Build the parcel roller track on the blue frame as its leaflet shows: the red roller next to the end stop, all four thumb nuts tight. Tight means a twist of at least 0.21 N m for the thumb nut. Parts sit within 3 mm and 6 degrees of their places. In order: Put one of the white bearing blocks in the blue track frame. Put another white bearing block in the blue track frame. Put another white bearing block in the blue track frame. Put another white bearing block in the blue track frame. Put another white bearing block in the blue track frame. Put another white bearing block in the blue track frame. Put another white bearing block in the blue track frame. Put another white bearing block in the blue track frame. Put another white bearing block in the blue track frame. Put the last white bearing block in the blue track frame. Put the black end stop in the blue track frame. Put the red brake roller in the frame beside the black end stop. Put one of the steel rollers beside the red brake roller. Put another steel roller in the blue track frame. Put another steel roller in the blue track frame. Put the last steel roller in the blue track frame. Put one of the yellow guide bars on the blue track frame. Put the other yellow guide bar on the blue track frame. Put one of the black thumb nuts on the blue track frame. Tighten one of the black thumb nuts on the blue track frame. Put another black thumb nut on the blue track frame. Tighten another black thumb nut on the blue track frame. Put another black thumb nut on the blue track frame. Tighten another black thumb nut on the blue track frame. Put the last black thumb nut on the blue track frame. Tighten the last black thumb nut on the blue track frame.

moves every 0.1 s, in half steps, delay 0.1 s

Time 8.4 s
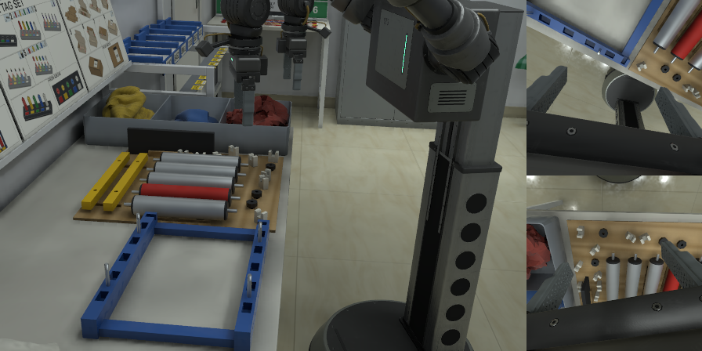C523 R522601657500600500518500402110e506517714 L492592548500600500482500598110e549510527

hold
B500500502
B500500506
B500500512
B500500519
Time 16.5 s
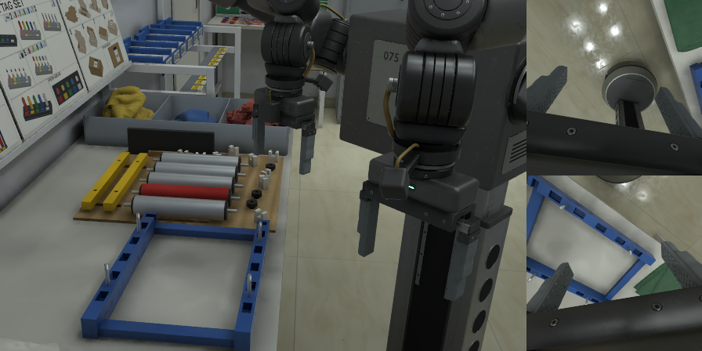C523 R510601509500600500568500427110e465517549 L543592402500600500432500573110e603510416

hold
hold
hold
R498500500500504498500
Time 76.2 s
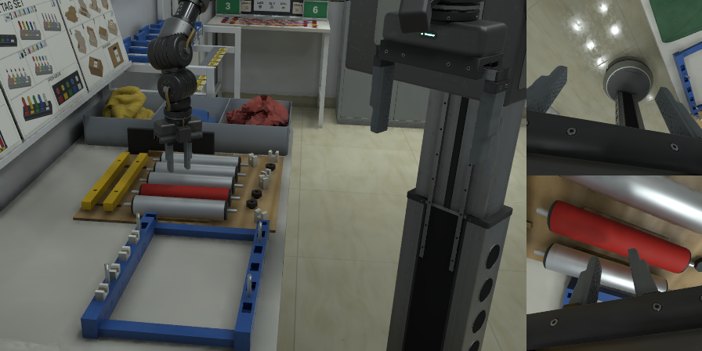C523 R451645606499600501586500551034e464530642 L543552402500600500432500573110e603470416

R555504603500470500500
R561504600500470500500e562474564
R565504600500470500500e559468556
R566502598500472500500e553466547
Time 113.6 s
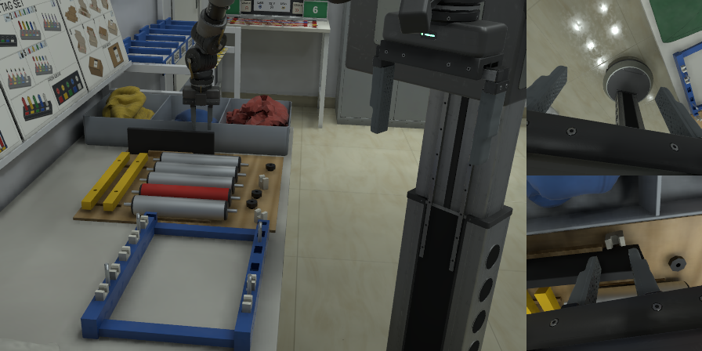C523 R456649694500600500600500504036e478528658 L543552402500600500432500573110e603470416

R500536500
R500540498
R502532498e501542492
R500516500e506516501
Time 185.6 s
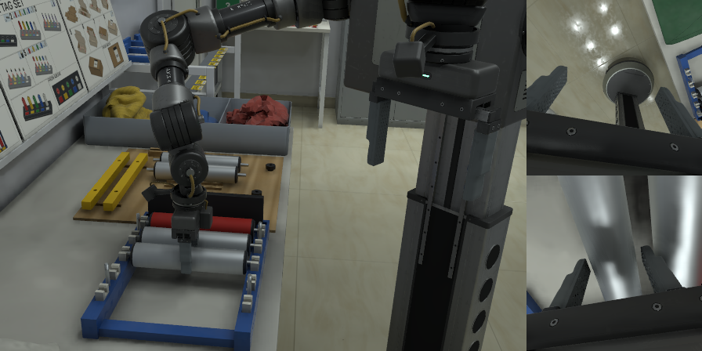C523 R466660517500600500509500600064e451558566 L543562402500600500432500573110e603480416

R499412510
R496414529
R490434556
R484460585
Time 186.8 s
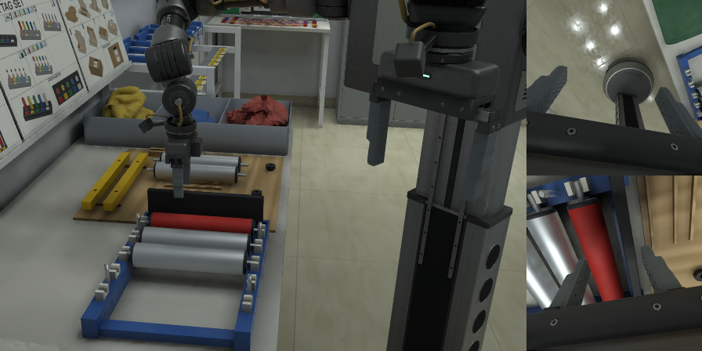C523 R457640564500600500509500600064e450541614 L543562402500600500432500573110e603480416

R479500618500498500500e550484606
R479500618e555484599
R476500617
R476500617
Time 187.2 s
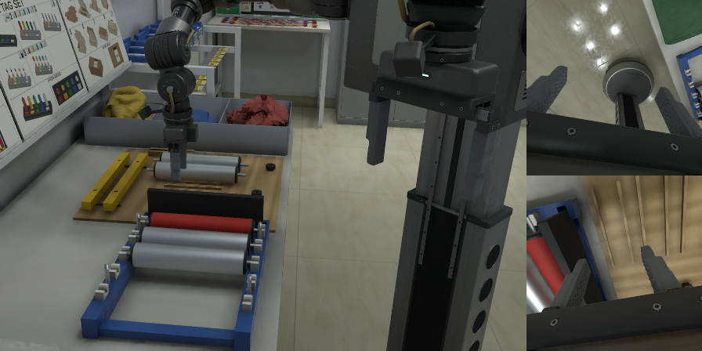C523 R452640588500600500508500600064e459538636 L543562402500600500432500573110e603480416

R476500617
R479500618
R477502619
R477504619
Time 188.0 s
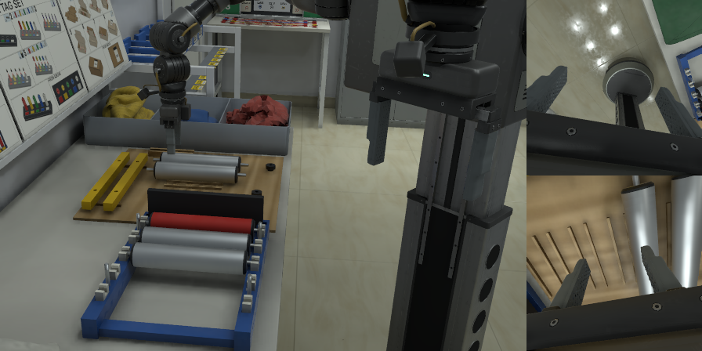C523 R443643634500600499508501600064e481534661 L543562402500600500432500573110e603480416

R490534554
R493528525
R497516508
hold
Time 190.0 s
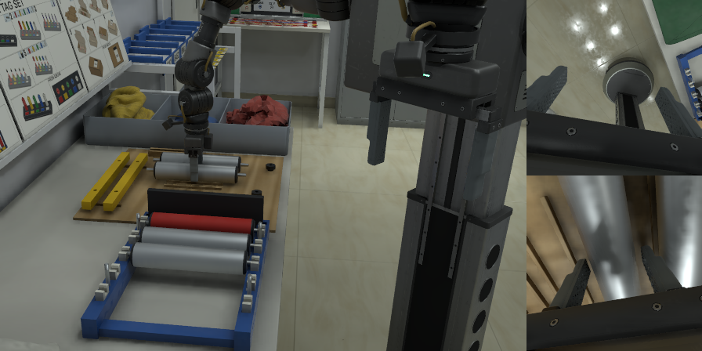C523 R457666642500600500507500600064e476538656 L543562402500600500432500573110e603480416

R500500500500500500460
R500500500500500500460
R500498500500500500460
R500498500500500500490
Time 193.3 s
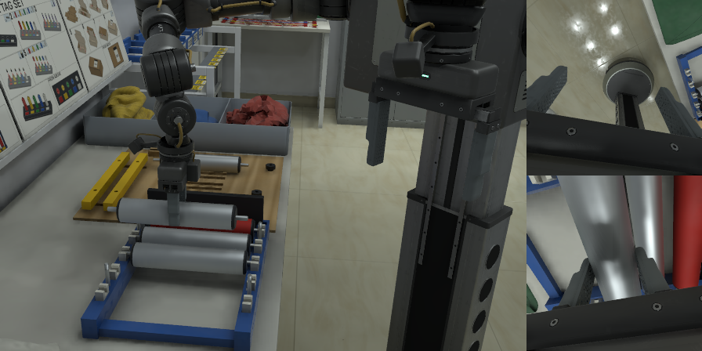C523 R461637518500600500509500600049e447543574 L543562402500600500432500573110e603480416

R519496408
R515496433
R511496462
R505496481
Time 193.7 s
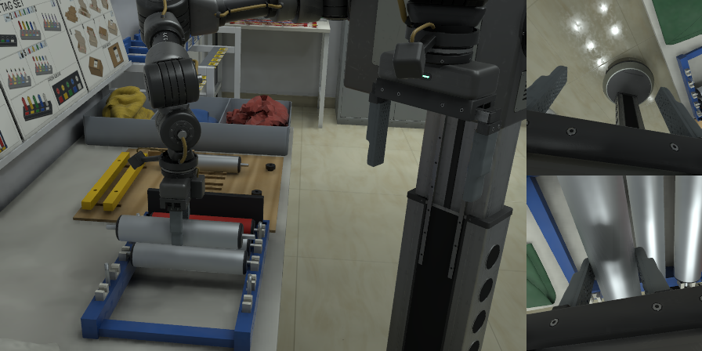C523 R465637500500600500508500600049e452544555 L543562402500600500432500573110e603480416

hold
R500496500
hold
hold
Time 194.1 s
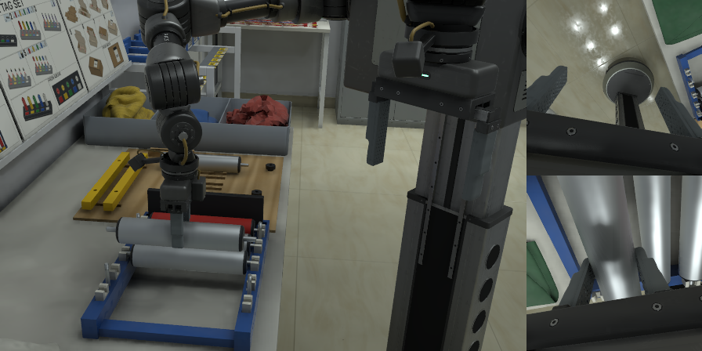C523 R465637500500600500508500600049e452544554 L543562402500600500432500573110e603480416

R502520500
R502546500
R502570502
R500574500
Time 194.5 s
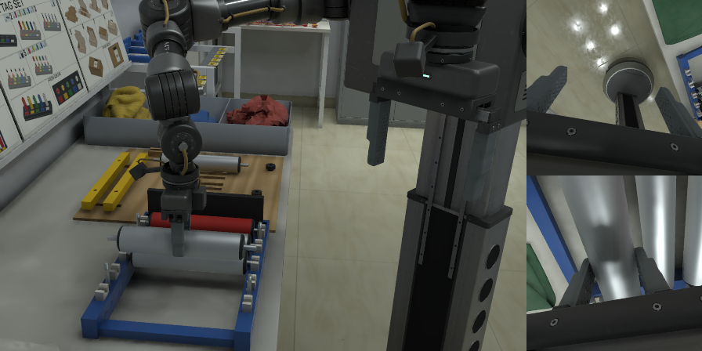C523 R465643500500600500508500600049e453547553 L543562402500600500432500573110e603480416

R500566502
R500546502
R502524500
R502514502
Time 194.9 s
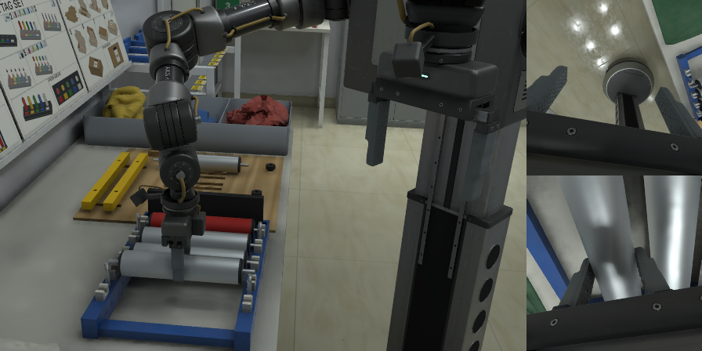C523 R465656500500600500508500600049e455555552 L543562402500600500432500573110e603480416

R500512500e503502493
R500512500
R500516500
R502518502
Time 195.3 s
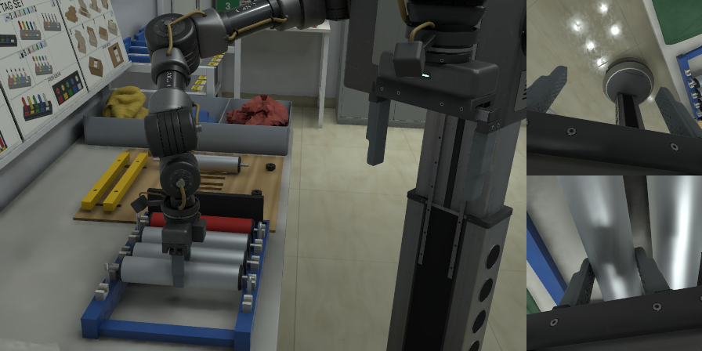C523 R465659500500600500508500600049e456557551 L543562402500600500432500573110e603480416

R500512502
hold
hold
hold
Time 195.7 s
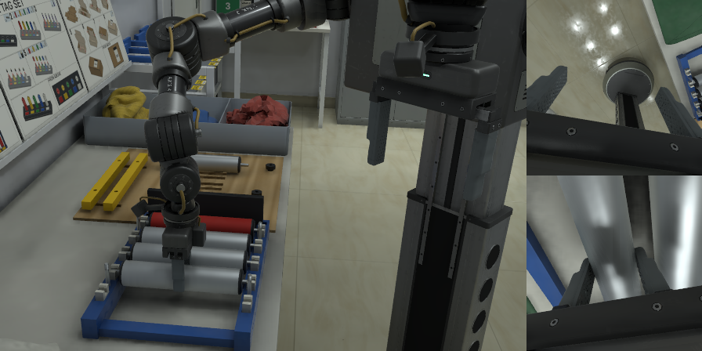C523 R465661500500600499509501600049e457559551 L543562402500600500432500573110e603480416

R502504500502500500515
hold
hold
hold
R498496500
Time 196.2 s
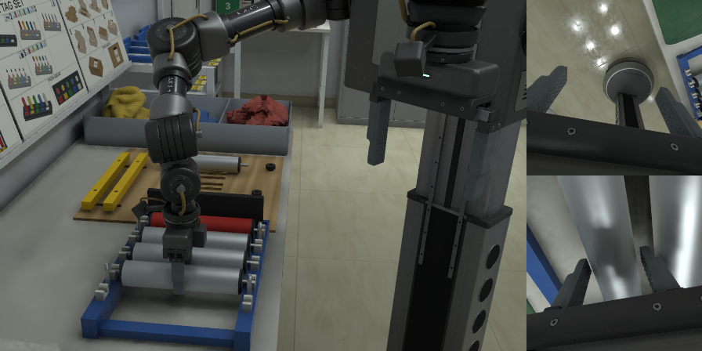C523 R465661500500600500509500600064e457559550 L543562402500600500432500573110e603480416

R500474500
R500446502
R499418506
R497408519
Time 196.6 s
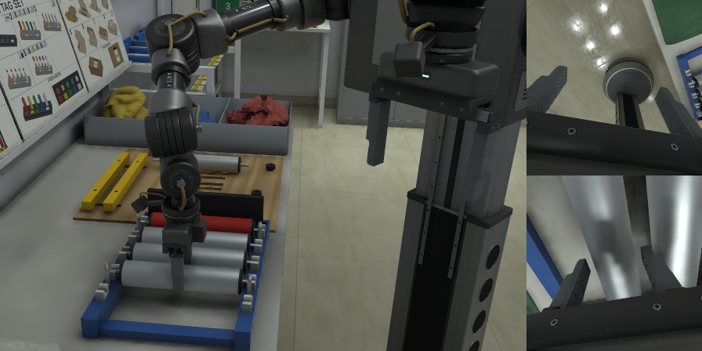C523 R465657500500600500509500600064e456556551 L543562402500600500432500573110e603480416

R494420543
R490446572
R488474597
R484490613e475482607
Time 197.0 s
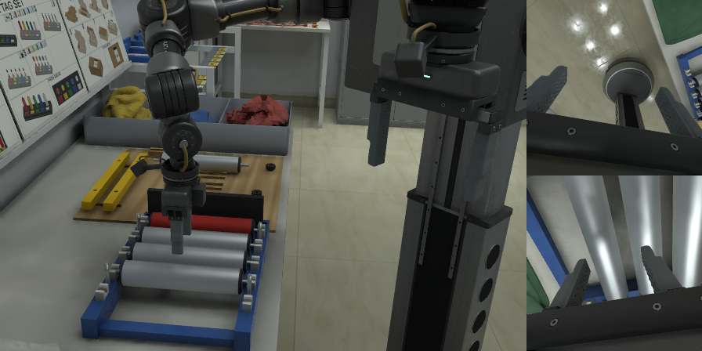C523 R464642507500600500509500600064e450547560 L543562402500600500432500573110e603480416

R485500619
R485500621
R485500619
R485500619
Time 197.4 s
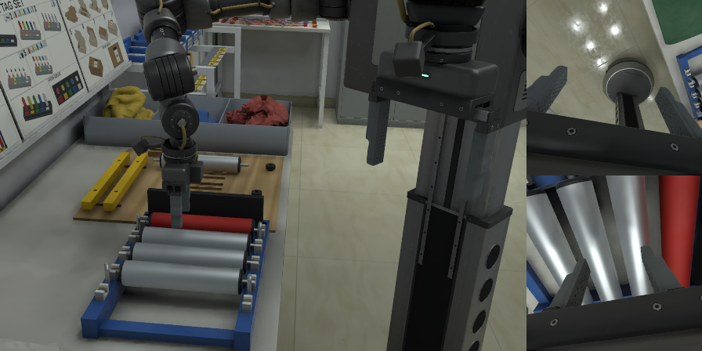C523 R461640530500600500509500600064e446544582 L543562402500600500432500573110e603480416

R485500619
R484500617
R485500619
R484500617e533482615
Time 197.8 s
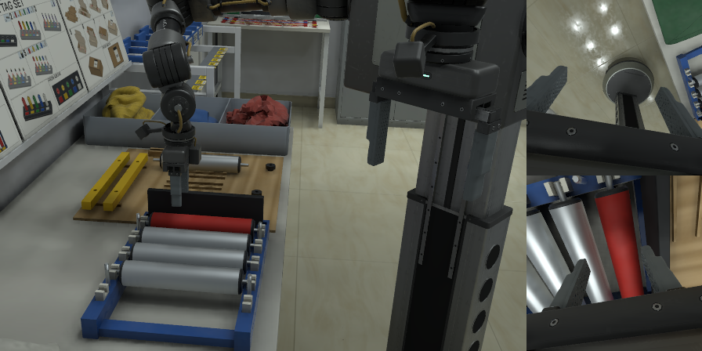C523 R457640553500600500509500600064e448543606 L543562402500600500432500573110e603480416

R485500619e540480613
R484500617
R484500617500498500500
R485500619
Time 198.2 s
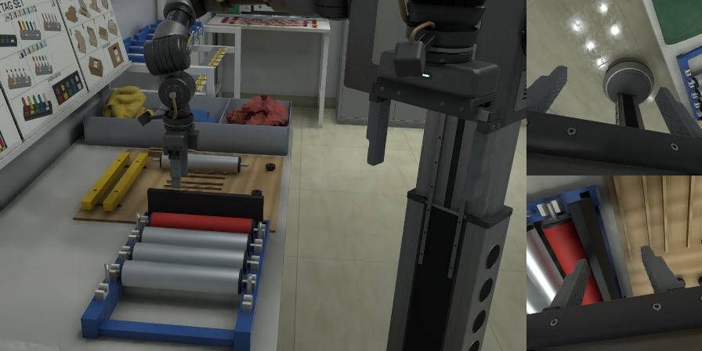C523 R454640577500600500509500600064e456540629 L543562402500600500432500573110e603480416

R485500619
R485500619
R484498617
R484500617
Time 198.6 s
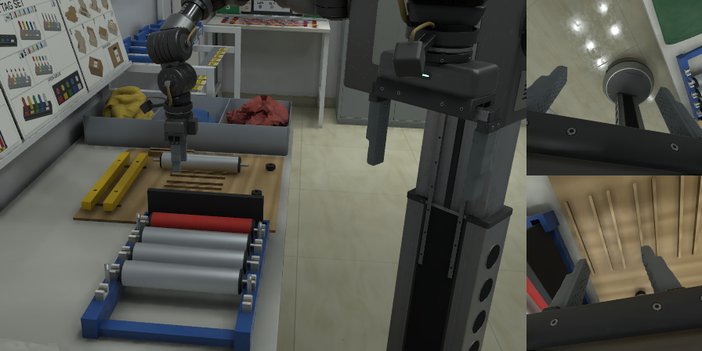C523 R451640600500600500508500600064e468537648 L543562402500600500432500573110e603480416

R482500618
R484500617
R484500617e555490545 Le502500500
R485502619e550492535
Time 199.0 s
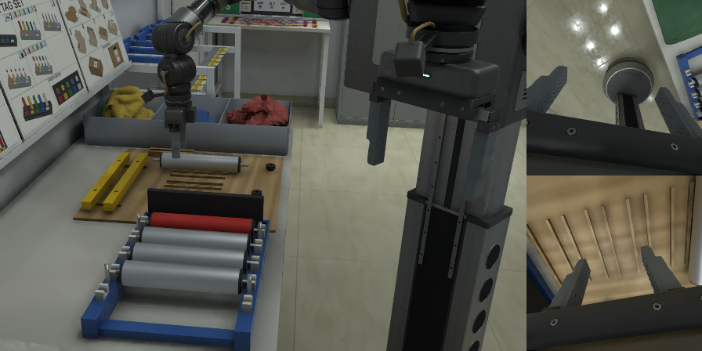C523 R448641623500600500508500600064e480533660 L543562402500600500432500573110e603480416

R484506615e536498527
R484510617
R485518609
R488526597
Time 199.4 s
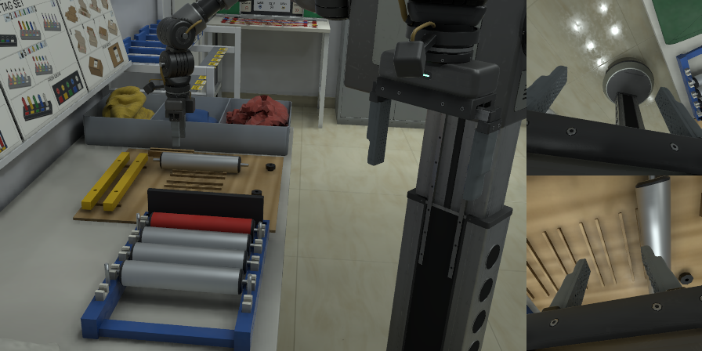C523 R444642650500600500508500600064e488532666 L543562402500600500432500573110e603480416

R490532570
R494532541
R496522517
R501510506
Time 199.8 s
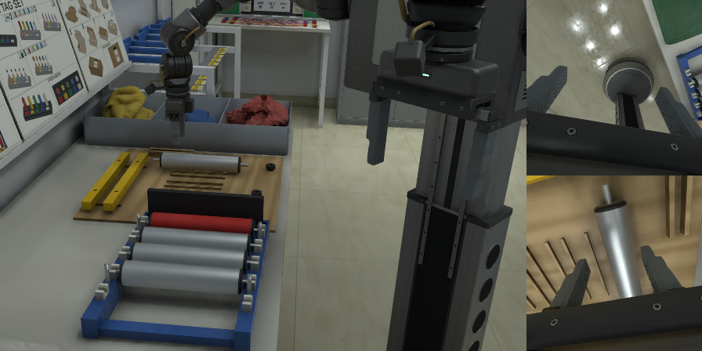C523 R442647662500600500507500600064e486533664 L543562402500600500432500573110e603480416

R500502500
hold
hold
hold
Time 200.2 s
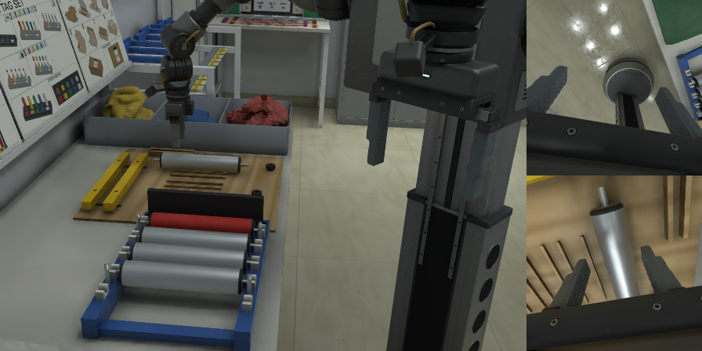C523 R442649663500600500508500600064e485533663 L543562402500600500432500573110e603480416

hold
hold
R522514499
R546528495
R566544495e505494503
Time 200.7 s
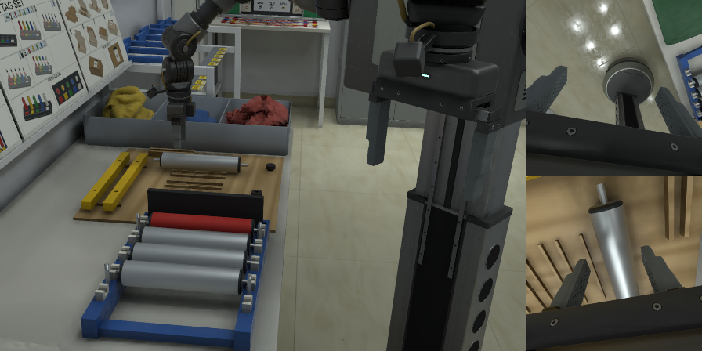C523 R446652662500600500508500600064e486533664 L543562402500600500432500573110e603480416

R568548494e491494495
R558550496e478500485
R538544497e473508480
R520540499e468516476
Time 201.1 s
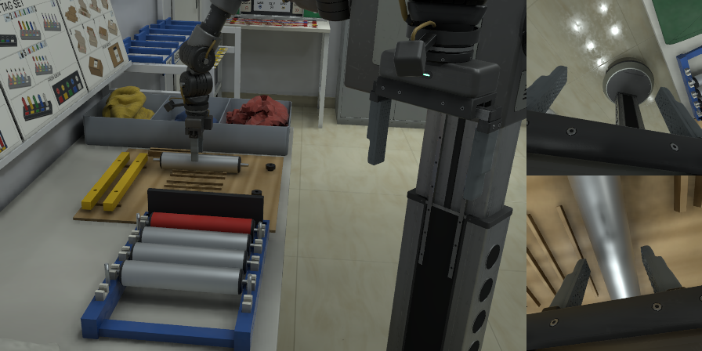C523 R457660662500600500508500600064e484533663 L543562402500600500432500573110e603480416

R510536499e468518474
R504524499
hold
hold
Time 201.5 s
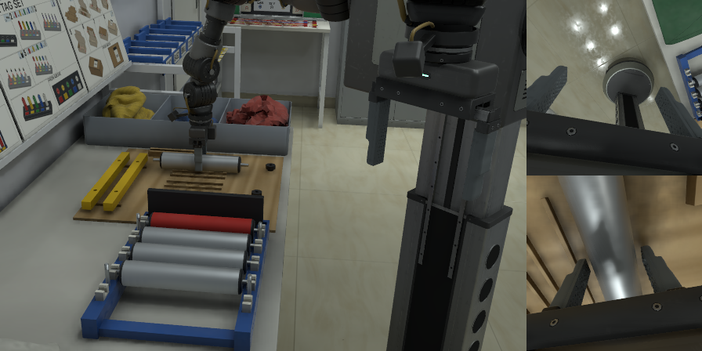C523 R458666661500600500508500600064e478536658 L543562402500600500432500573110e603480416

hold
R500498500500498500460
R500500500500500500460
R500500500500500500460
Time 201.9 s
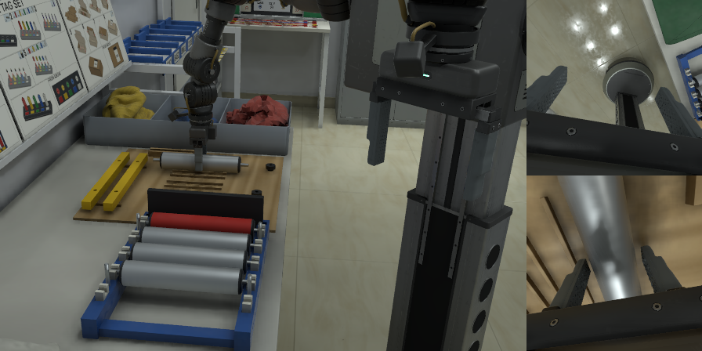C523 R459666661500600500507500600060e478536658 L543562402500600500432500573110e603480416

R500500500500500500460
R500500500500500500490
R500500500500500500490
R500486498500500500490
R499462496
R498430488e543450534 Le502500500
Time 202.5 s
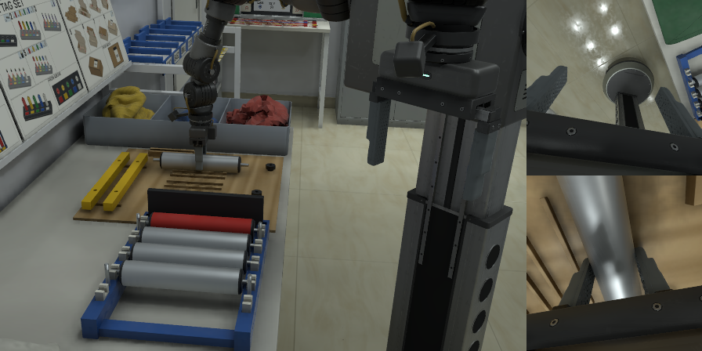C523 R458666661500600500507500600049e478536658 L543562402500600500432500573110e603480416

R501402478
R498394456
R495402434
R489422411
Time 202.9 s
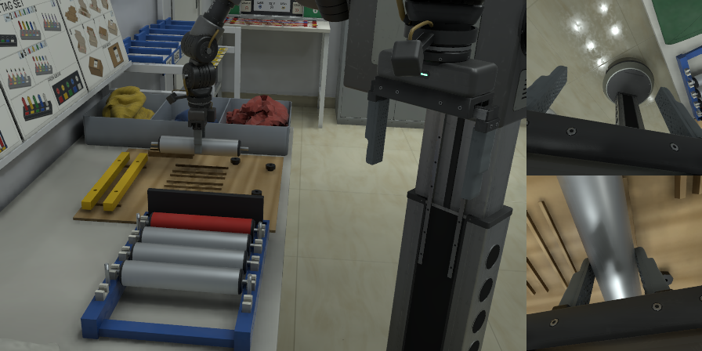C523 R458650657500600500508500600049e488525665 L543562402500600500432500573110e603480416

R487442397
R488464387
R487478383
R489488378
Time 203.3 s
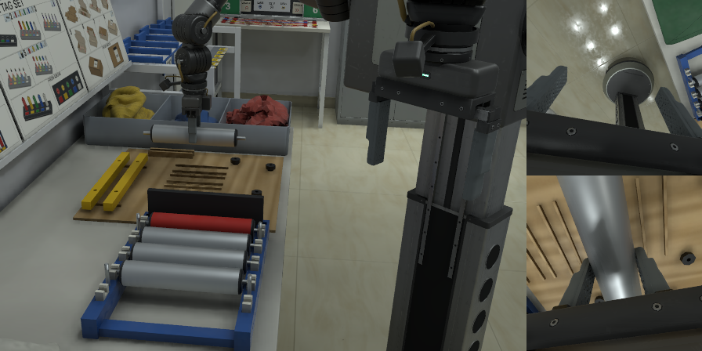C523 R456637638500600500508500600049e489523665 L543562402500600500432500573110e603480416

R489494378
R489496380
R489498380
R493498380
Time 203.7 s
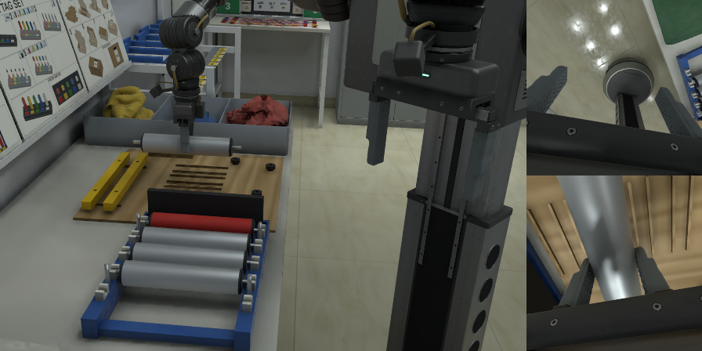C523 R454636615500600500508500600049e478530658 L543562402500600500432500573110e603480416

R495498380
R499498379
R501498381e439538412
R503496380e440528404
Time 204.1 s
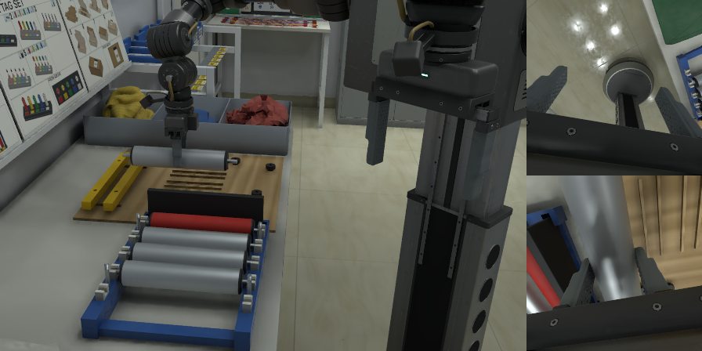C523 R452637591500600500508500600049e465540644 L543562402500600500432500573110e603480416

R503496378
R505498380500500500500
R507498380e453506385
R509496380e456486377
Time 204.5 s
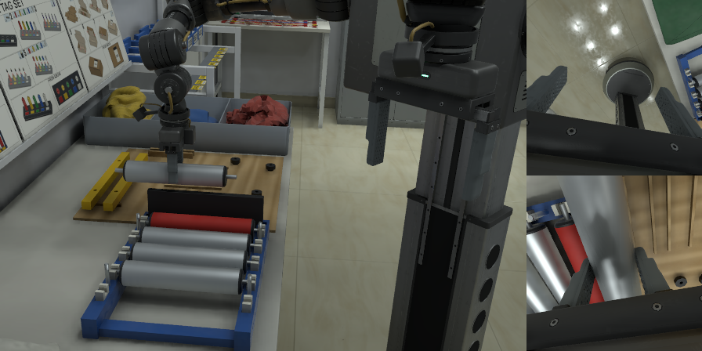C523 R453637568500600500508500600049e454546624 L543562402500600500432500573110e603480416

R509494380e463478370
R511496381e474486374
R511496381e484494377
R514496383e493500382
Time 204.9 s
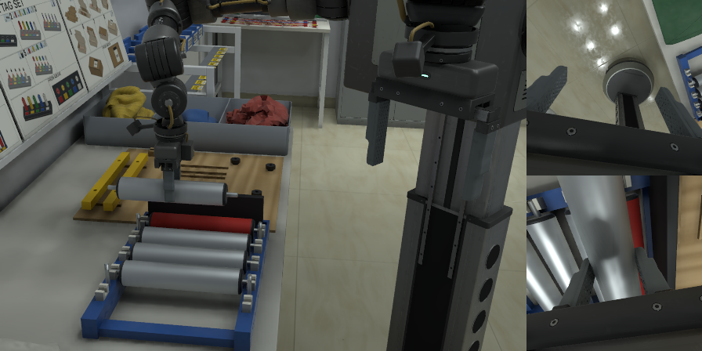C523 R455637541500600500508500600049e446544593 L543562402500600500432500573110e603480416

R515496381e501502381
R518496382e507490380
R517496380e515488379
R518494382498502502500e523494380
